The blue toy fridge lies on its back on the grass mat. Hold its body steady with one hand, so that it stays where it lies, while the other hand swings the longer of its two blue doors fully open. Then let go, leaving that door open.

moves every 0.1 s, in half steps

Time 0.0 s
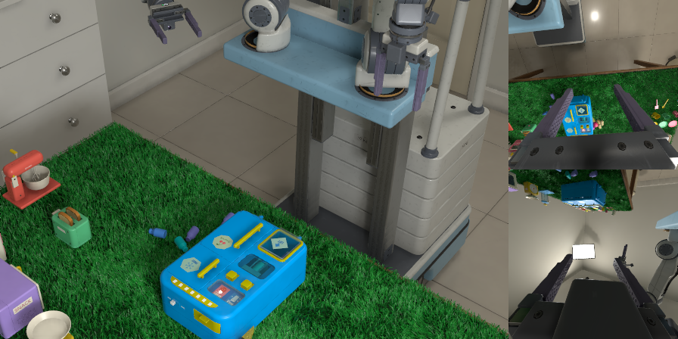C537 R452721675538507408592500539080e458651724 L570706578500600500577500436080e576635651

hold
R498510482503496512500 L492508498507494503500
R494526451509490528500 L478518495514486507500
R490542418515482548500 L463532491527476511500
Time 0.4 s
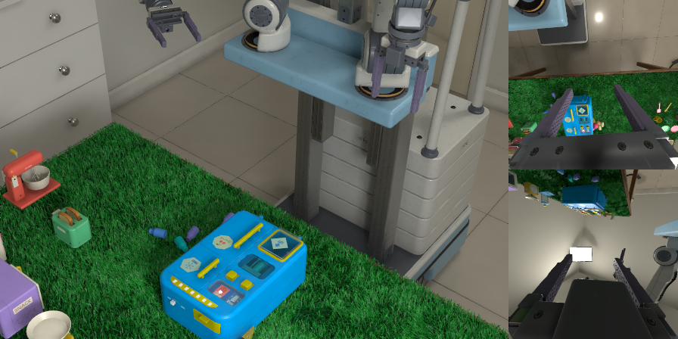C537 R452723673540511409591504540080e458650722 L569707578499600503578503438080e576635649

R488552393516478561493 L454540487534470516488
R484554381514476569500 L445546486539464515500
R483554372512474573491 L441548483540462517488
R482550366509476576500 L437548481540460514500
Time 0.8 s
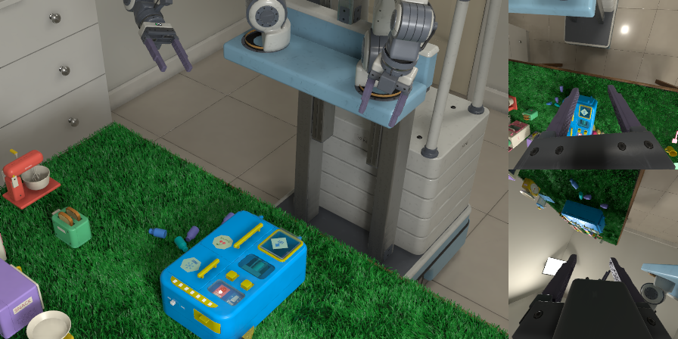C537 R449733651544537418575536556064e461648708 L559716575486596525589523460056e575637633

R480546360506476575492 L438548478539460513487
R481542355503478574500 L436550475537458509500
R482538352501480574491 L432552473534456509487
R488536350501480574500 L427556469532454505500
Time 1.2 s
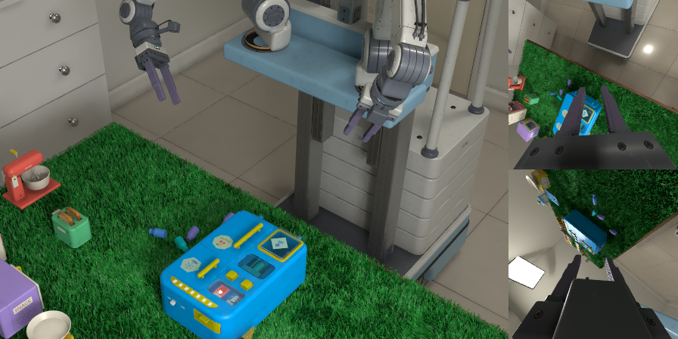C537 R447740626534555424545562565047e465647694 L548724571472588539593534489030e573642616

R494534349501482571492 L425558466529452505487
R504534349504482572500 L423560459527450501500
R513536353506480570492 L424560457525448498490
R526538357508478571500 L422560453523448495500
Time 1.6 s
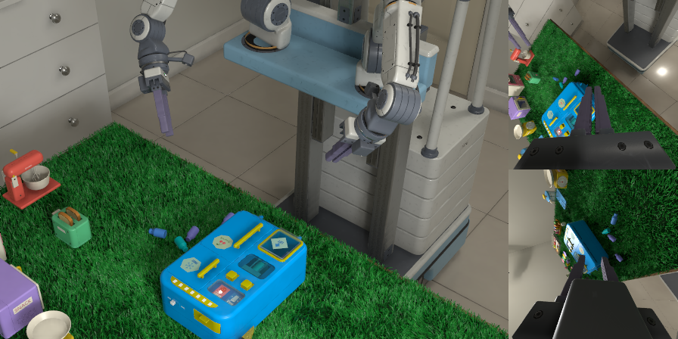C537 R448746601518567428509572569031e471647681 L535734564460581543592534522004e570650603

R537540359510476570497 L421562452519446492495
R550540364513476571500 L421564452517446489500
R559540371516474571500 L421564452517446489500
R569538376517474573500 L421566452517446486500
